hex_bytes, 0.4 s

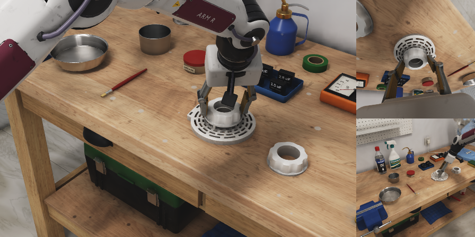R 95 631 894, -3 91 41, -100 0 -7, 73. Camera 685, 0 60 80, 100 0 0

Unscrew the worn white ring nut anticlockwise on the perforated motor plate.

7B67E67847A880D70567E
